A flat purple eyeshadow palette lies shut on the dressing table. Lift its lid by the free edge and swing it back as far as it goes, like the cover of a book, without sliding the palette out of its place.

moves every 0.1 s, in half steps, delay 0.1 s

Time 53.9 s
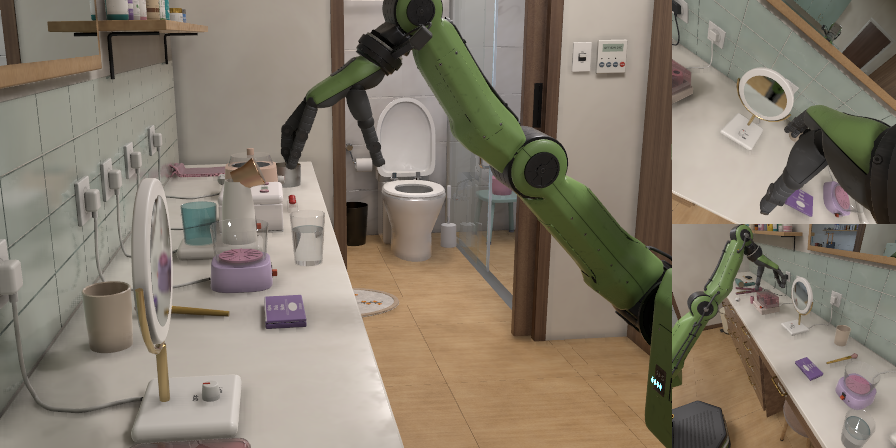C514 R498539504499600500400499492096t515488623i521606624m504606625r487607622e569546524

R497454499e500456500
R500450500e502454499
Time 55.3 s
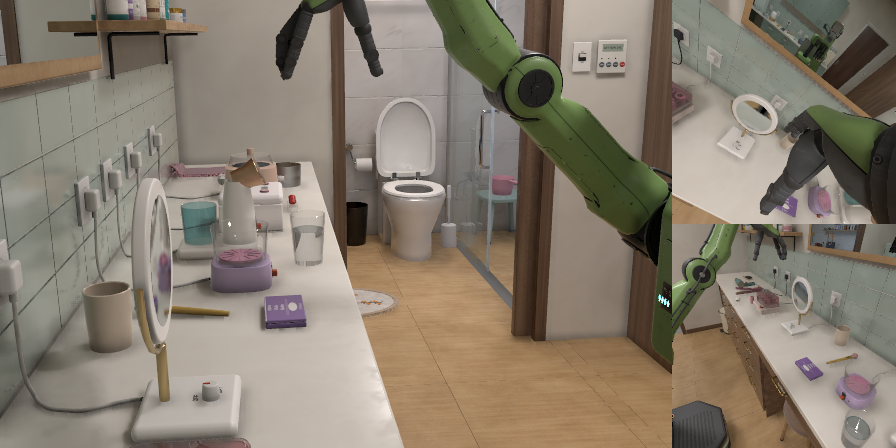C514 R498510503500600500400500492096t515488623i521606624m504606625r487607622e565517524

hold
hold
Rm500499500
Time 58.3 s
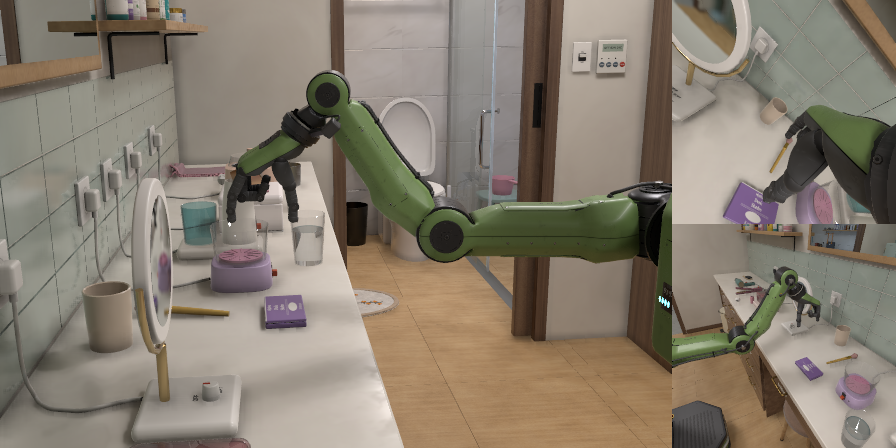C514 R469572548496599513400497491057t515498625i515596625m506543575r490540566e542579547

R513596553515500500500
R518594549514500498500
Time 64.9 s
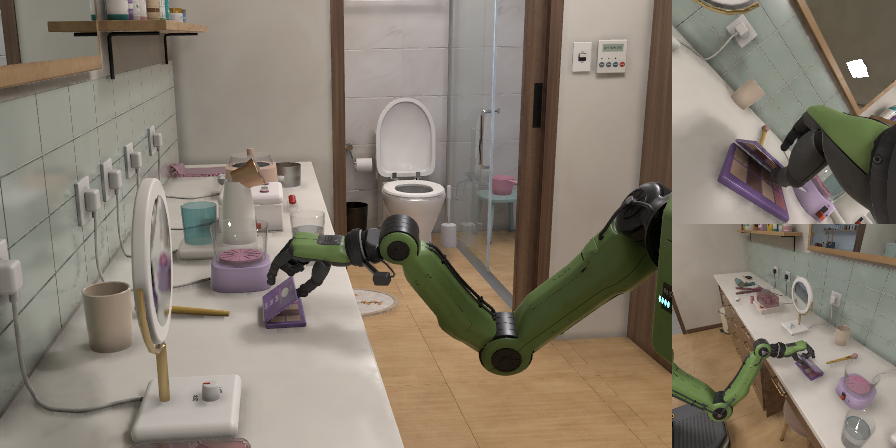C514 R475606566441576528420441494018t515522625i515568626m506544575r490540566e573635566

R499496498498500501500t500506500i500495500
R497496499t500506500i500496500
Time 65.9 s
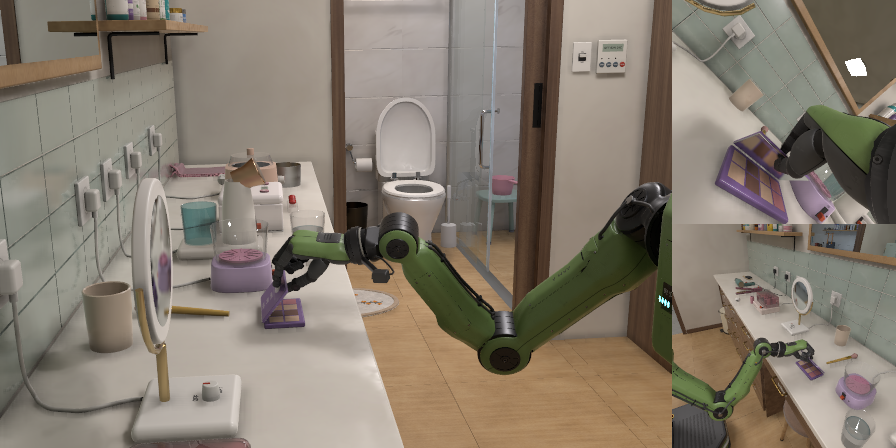C514 R474605566441576527420440495000t515537624i516554625m506544573r490540565e572634566

Rt499501500
hold
Rt499506499i500496500
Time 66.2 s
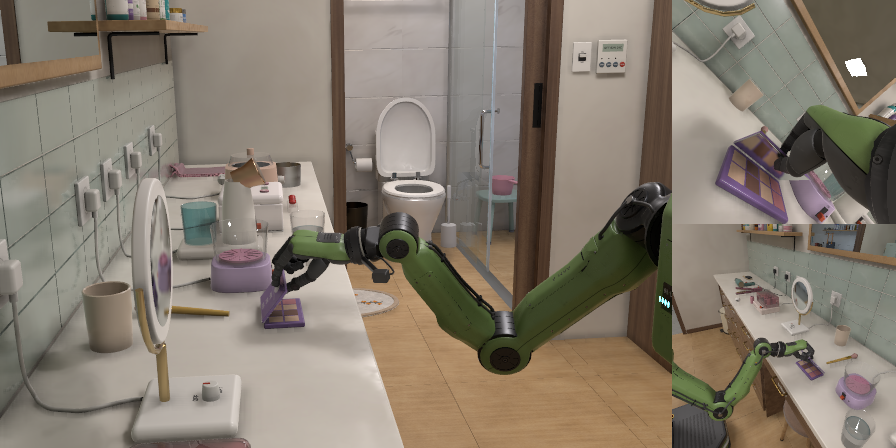C514 R474605566441576527420440495000t515537625i516557626m506543574r490540566e572634566

R497498499500500496500t500501500i500495500
R495496498501500493500t500501500i500497500
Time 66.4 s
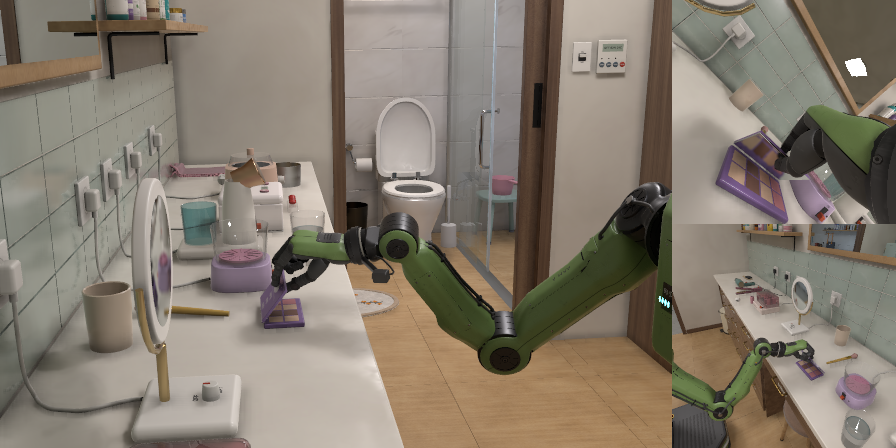C514 R474605566441576527420440495000t515538625i516557626m506544574r490540566e572634566

R490496498503500486500t501506498i501494498m500500499r500500499
R487494499504500479500t502512496i502492496m500500497r500500497
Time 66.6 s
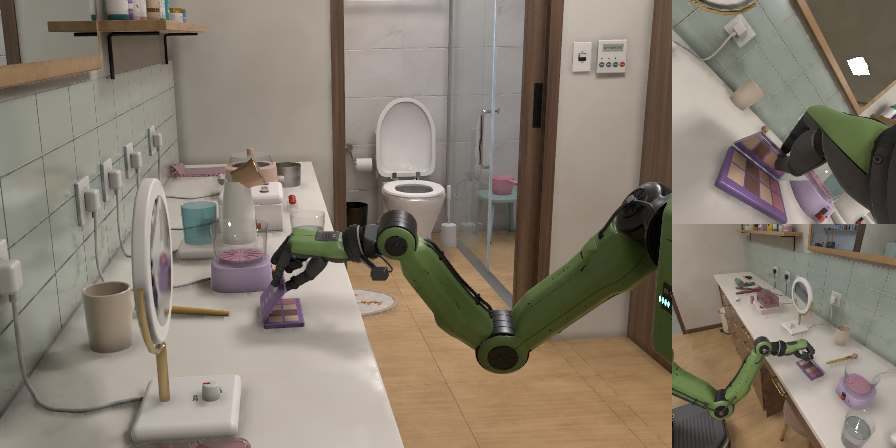C514 R474604565443577528419442495000t514537625i516555626m506544574r490540566e571633565

R482490499504500472500t502514495i502490495
R482490499502500469500m500500497r500500497
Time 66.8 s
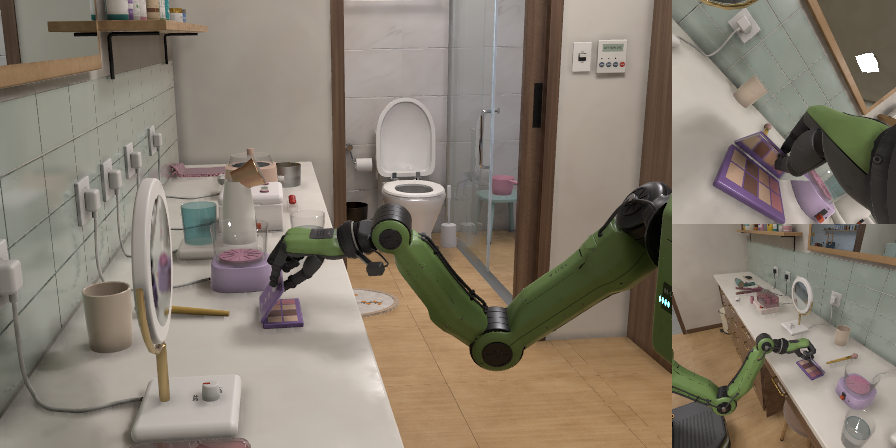C514 R473604565449581529415448494000t515538625i516555626m506544573r490540565e567630563

R480490498501500465500i502488496m500500497r500500497
R478492498498498464500m500500497
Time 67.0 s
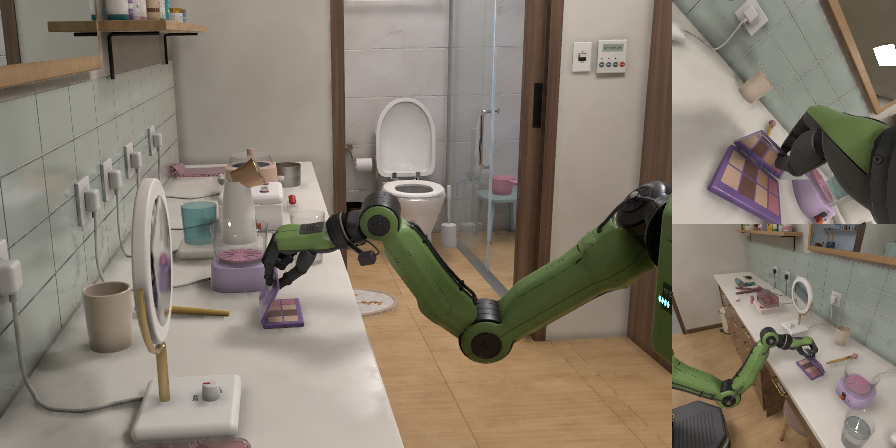C514 R471603565458586530409458494000t515540624i516555625m506544571r490540563e562625561

R478492498496498465500m500500497r500500497
R478494498496498465500
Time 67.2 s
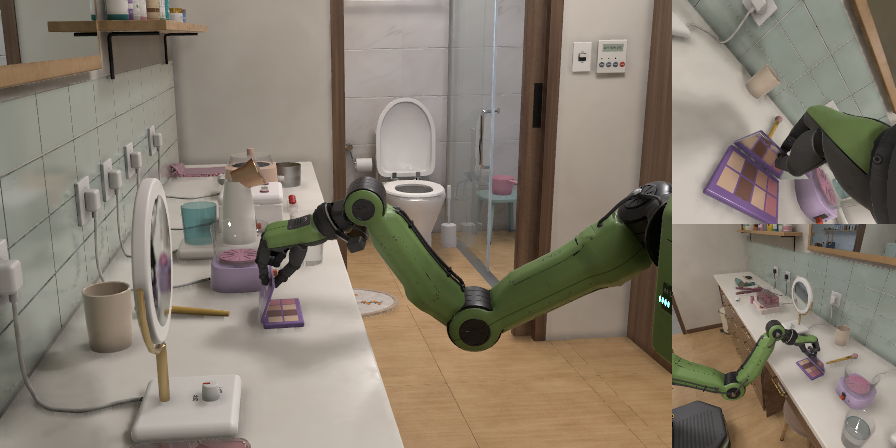C514 R469602565470591530405471493000t515540624i517555626m506544569r490540561e556618559

R476496499494498464500m500500497r500501497
R476498499492500464500
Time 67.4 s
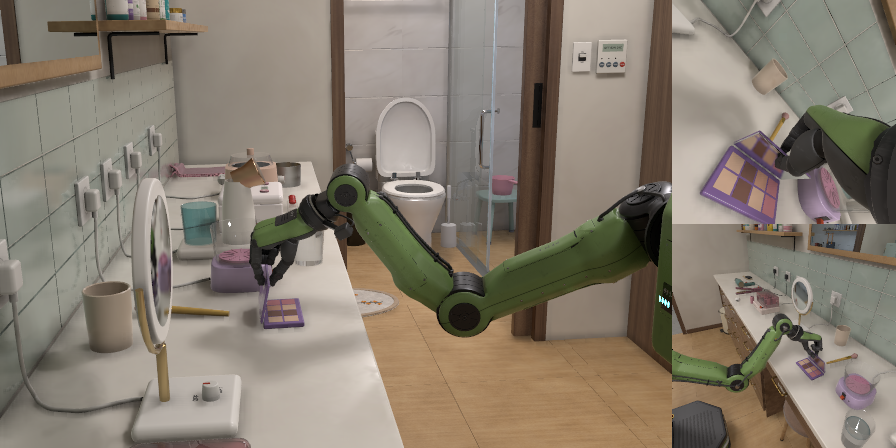C514 R467602565482594528402483493000t515540624i517555626m506544568r490540559e551610557

R478500500491500469500m500500497r500501498
R480500499492500475500t501509497i501491496
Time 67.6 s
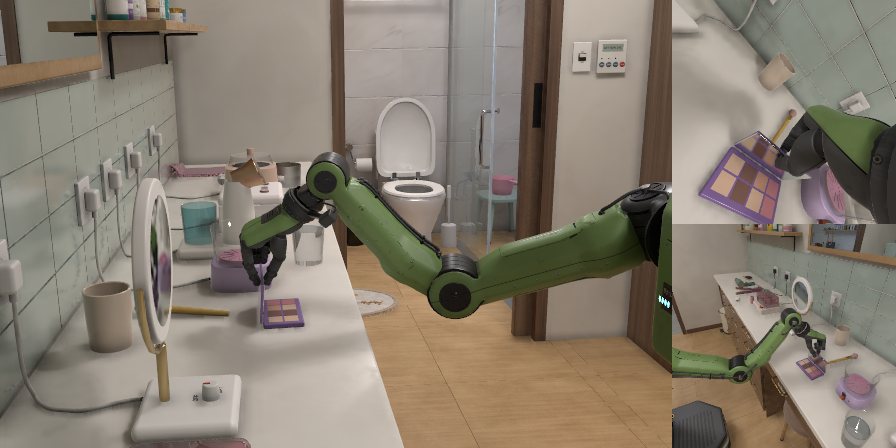C514 R465602565495597525400497493000t515540624i517555626m506544566r490541558e547601555

R482502499494500485500t500503499i500497499m500500501r500500501
R482502499495500493500t500499500i500501500
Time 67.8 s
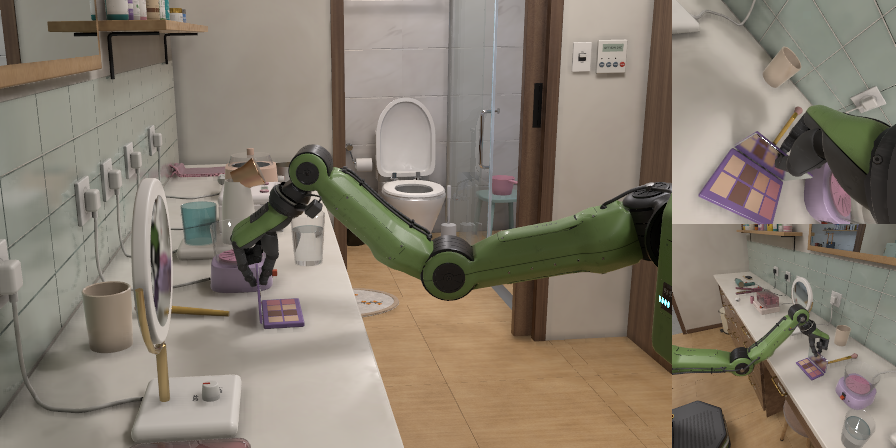C514 R464602565505597522400506493000t515540624i517555626m506544564r490542557e545593555

R481504497497500497500t500498500i500502500
R481504497497500499500t500497500i500503500
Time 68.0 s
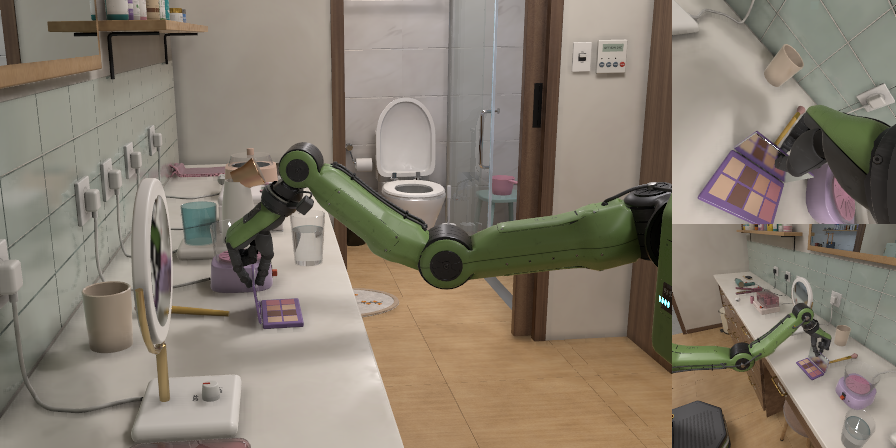C514 R462602564508597521401509493000t515539624i517556626m506544566r490541558e544589554

R481504497498500501500t500496500i500504500
R484504498498500501500t500492500i499508500m500499503r500499503
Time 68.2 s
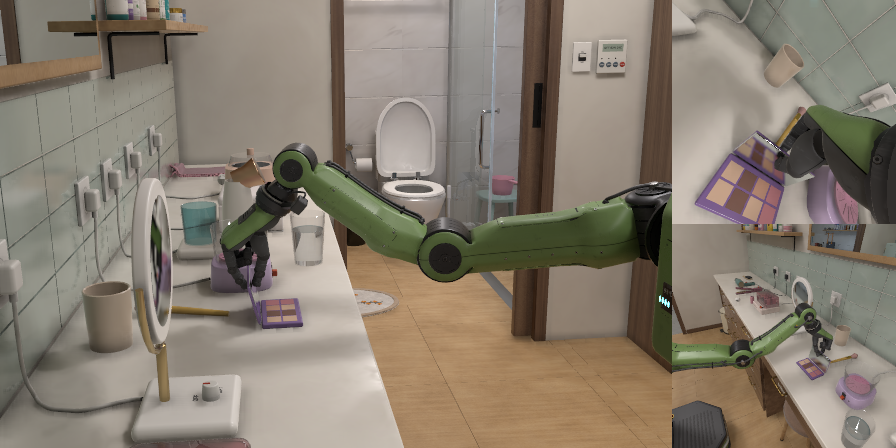C514 R460603564509598520401510493000t515537624i517557626m506544566r490541558e543586554

R487504499t500493500m500500505r500499505
R489504500498500501500m500500505r500499506
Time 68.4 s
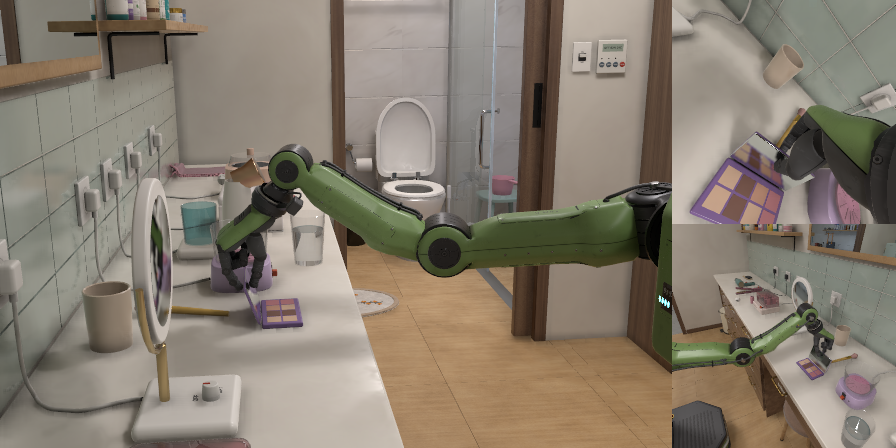C514 R458603564509598519401510493004t515534624i517561626m506544567r490541559e543584554

R493502499i499501500m500500505
R493500499m500500502r500500503
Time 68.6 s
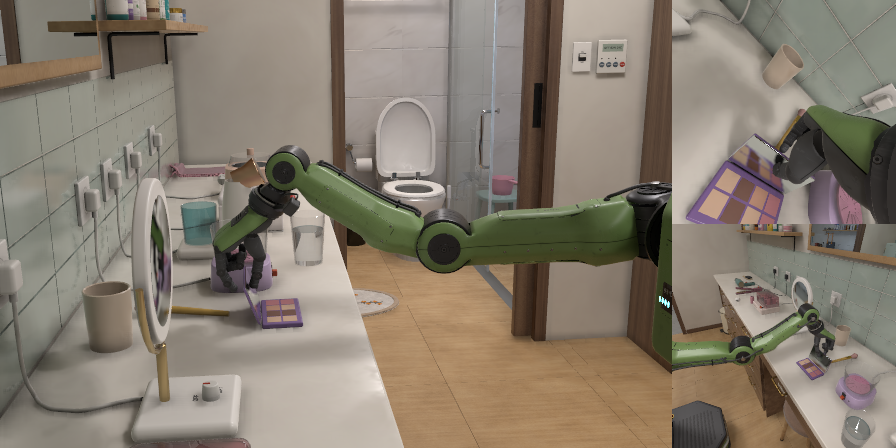C514 R457604564509598519401510493010t515529624i516565626m506544571r490540563e543583553

R496502500m500500502
R497502499
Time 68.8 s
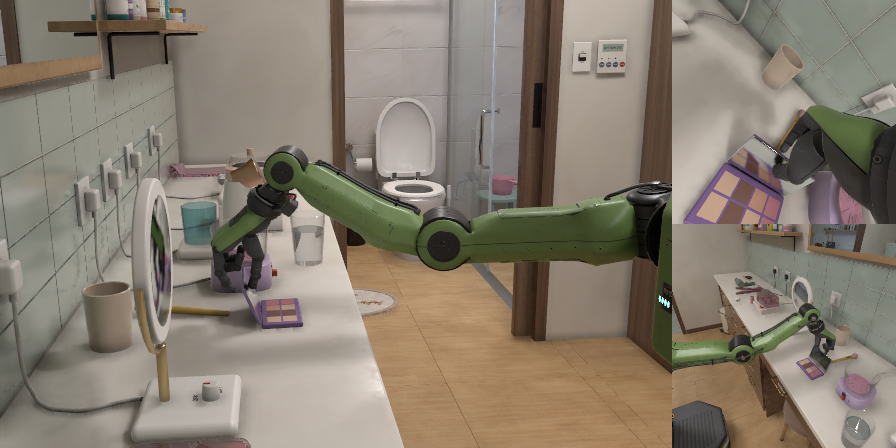C514 R457604564508598518401510493011t515529624i516565626m507543573r490540565e543582553

hold
hold
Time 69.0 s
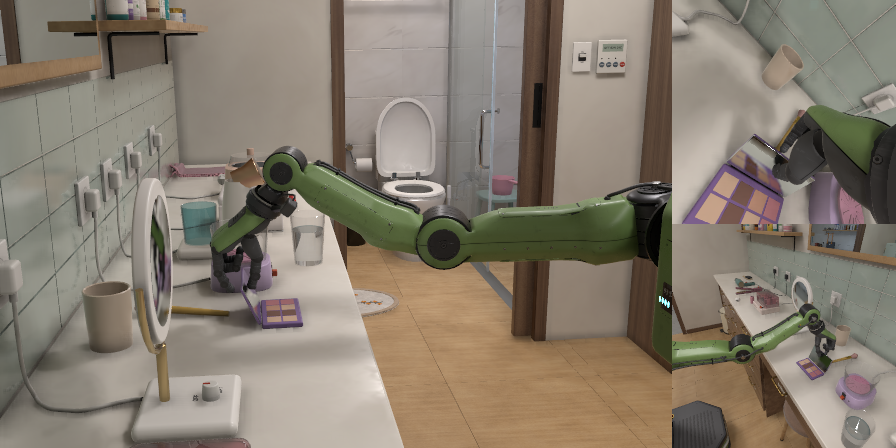C514 R456604564508598518401510492011t515529624i515565626m507543574r490540566e543581553

hold
R500492500t500492500i499508500
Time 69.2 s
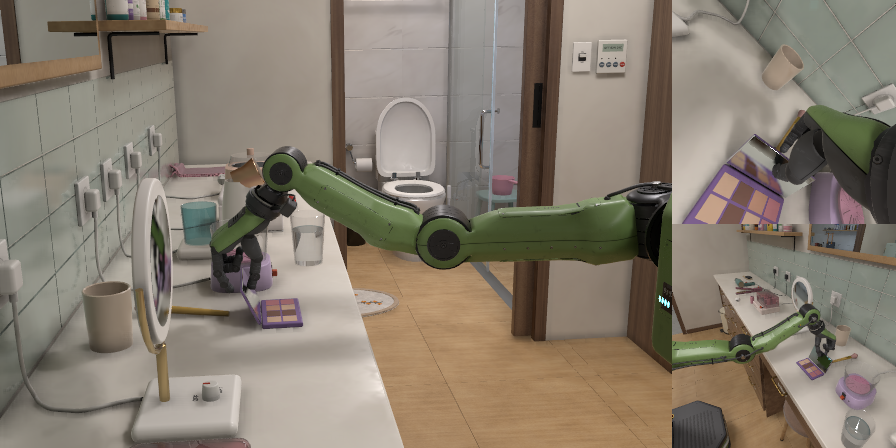C514 R456604564508598518401510492011t515529624i515565626m507543574r490540566e543581553

R503482501t500484500i499516500
R507466501499502503500t500481500i500519500
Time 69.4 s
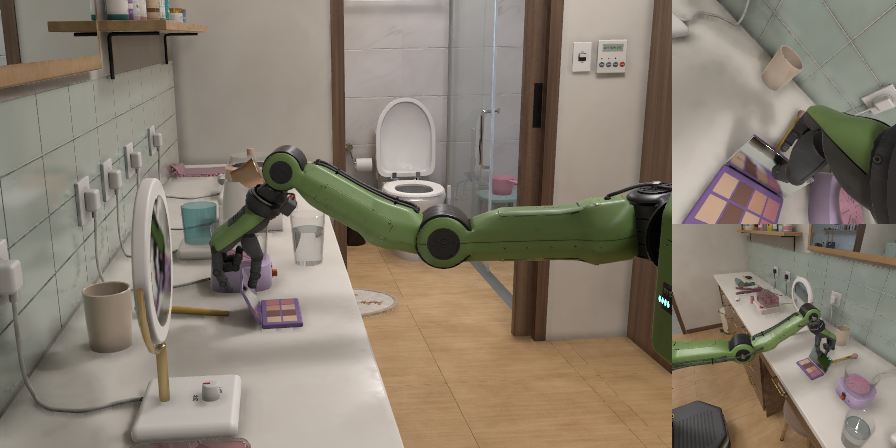C514 R456603564508598518401510492013t515527624i515567626m507543574r490540566e543581553

R512452502500502504500
R520438501502500506500
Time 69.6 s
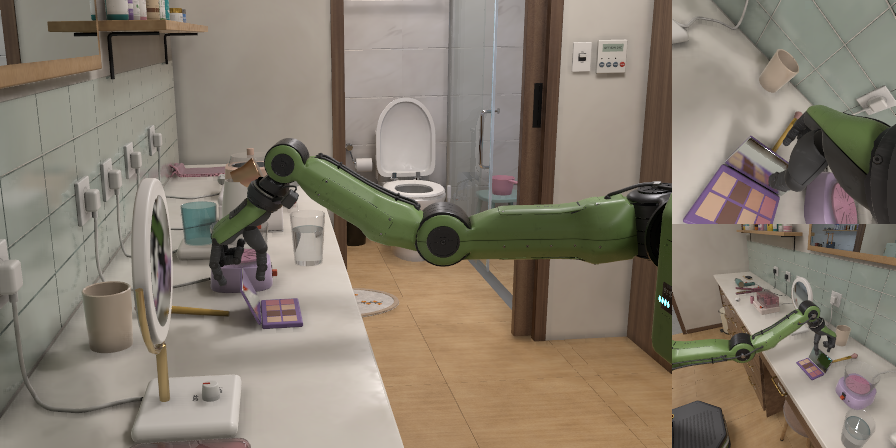C514 R457599564507598518401509493036t515512625i515582626m507543574r490540566e543580553

R529428503503498507500
R538430504504500509500
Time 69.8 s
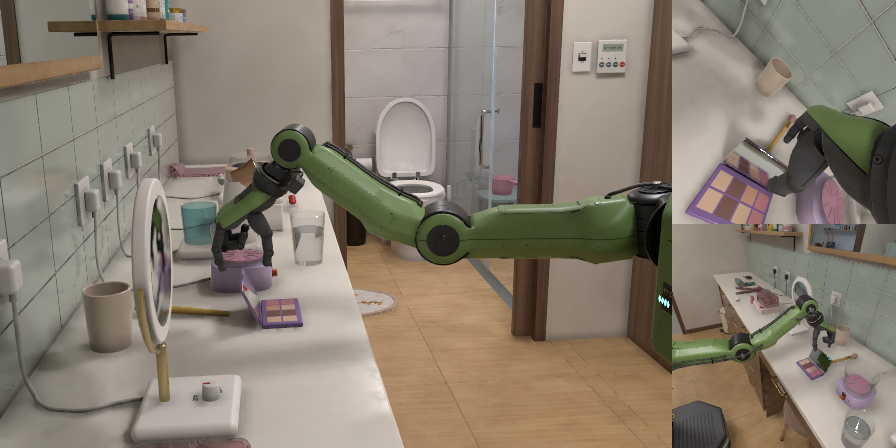C514 R459592564505598519400506493041t515509624i515585626m507543574r490540566e543580554

R543436504504500509500
R540452503503500507500
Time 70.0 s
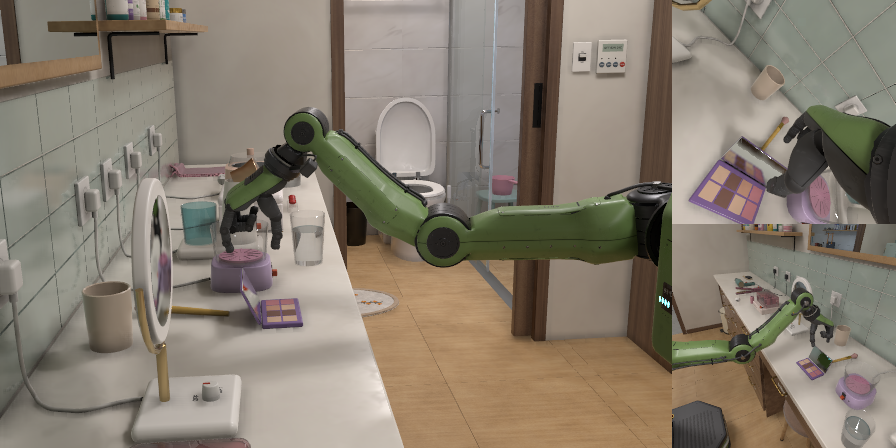C514 R463585565501598520400502493041t515508624i515585626m507543574r490540566e543581554

R534464503504500505500
R523478503
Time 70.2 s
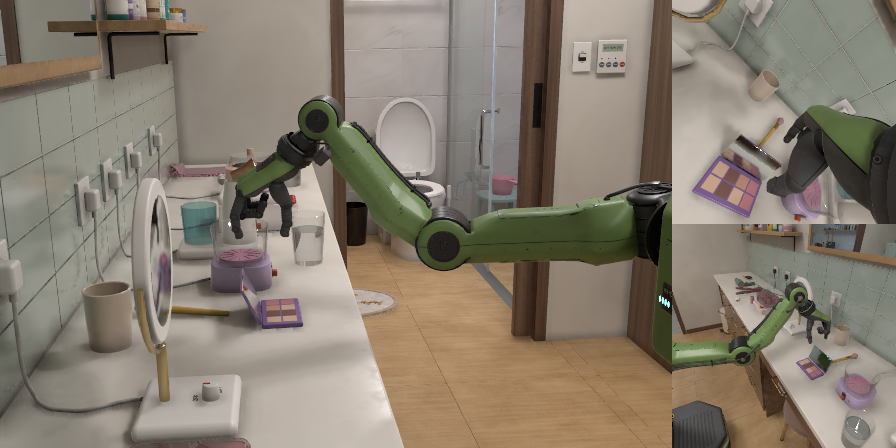C514 R467580565498598521400500493041t515508624i515585626m507543574r490540566e543582555

R512488502
R504494500
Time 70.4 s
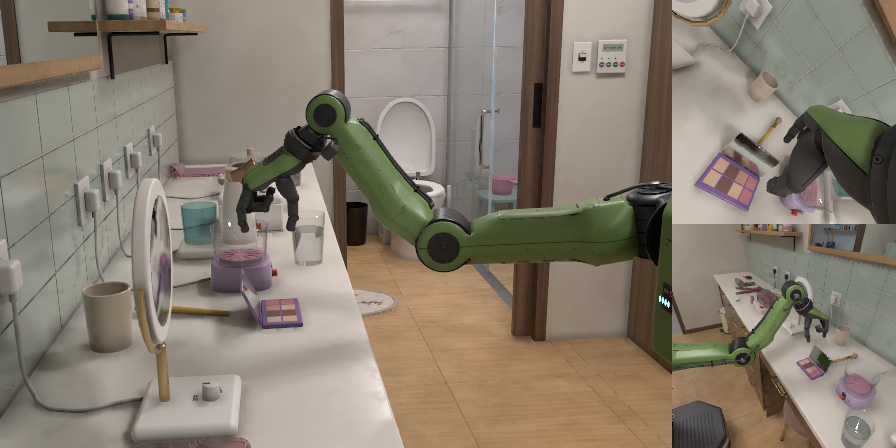C514 R469578565497598522400499493041t515508624i515585626m507543574r490540566e543583555

hold
hold
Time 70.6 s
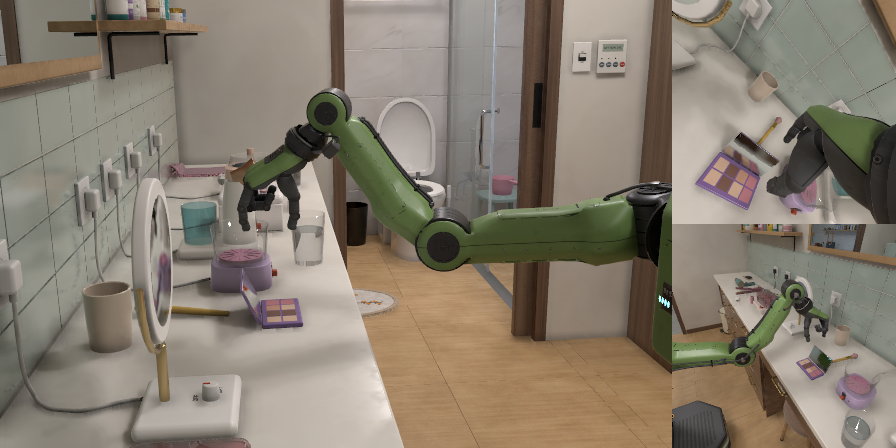C514 R470577565498598522400499493041t515508624i515585626m507543574r490540566e543583555

hold
hold
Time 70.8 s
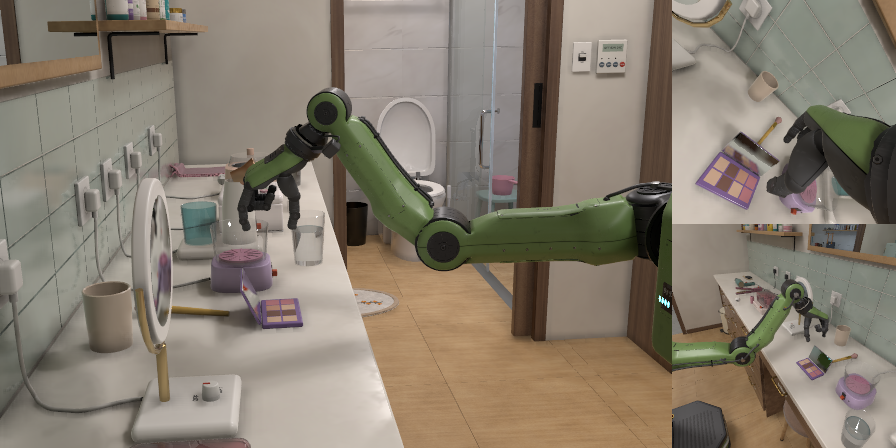C514 R470577565498598522400499493041t515508624i515585626m507543574r490540566e543583555

R500500500
hold
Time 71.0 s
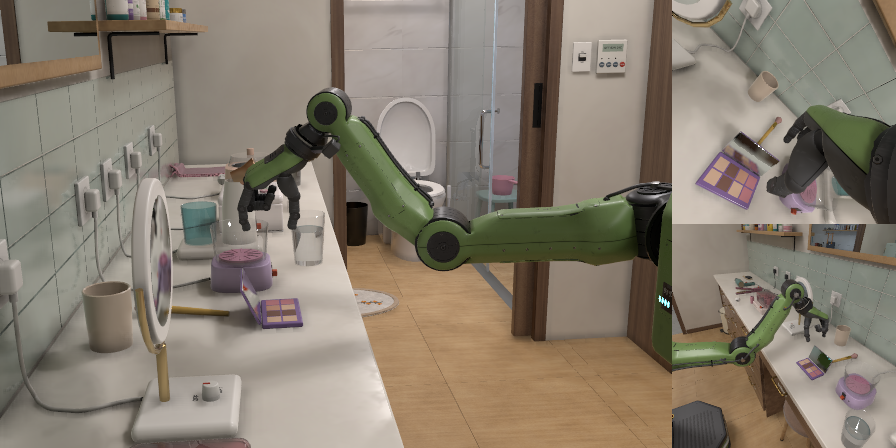C514 R470577565498598522400499493041t515508624i515585626m507543574r490540566e543583555

hold
hold
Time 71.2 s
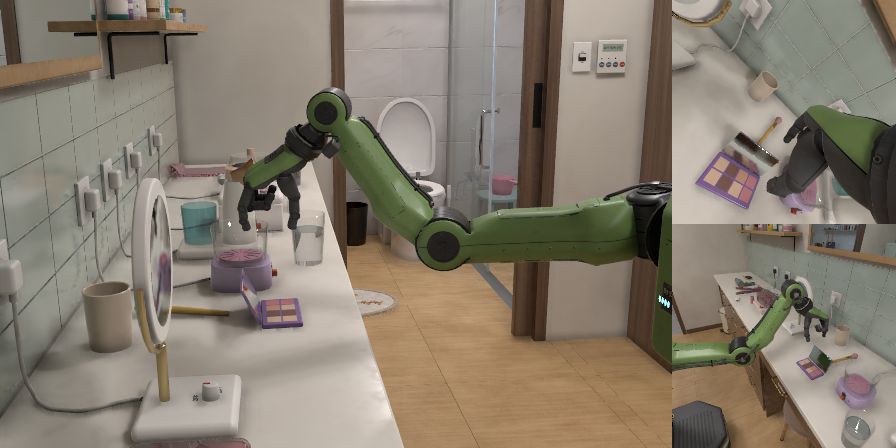C514 R470577565498598522400499493041t515508624i515585626m507543574r490540566e543583555

hold
hold
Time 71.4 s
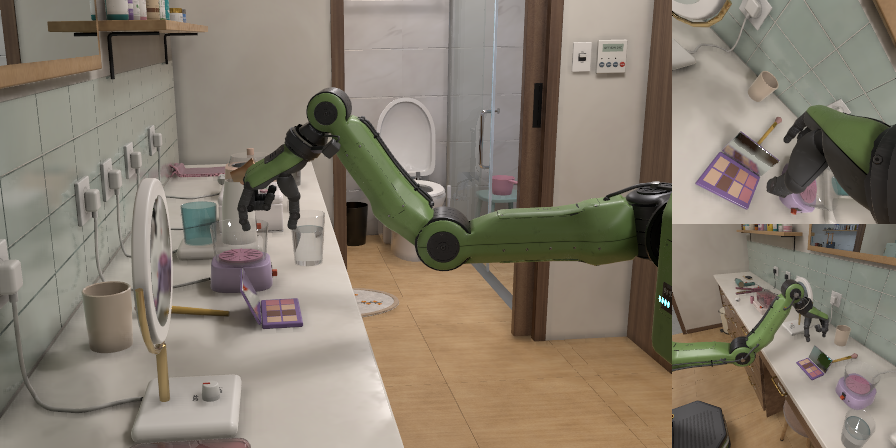C514 R470577565498598522400499493041t515508624i515585626m507543574r490540566e543583555

done
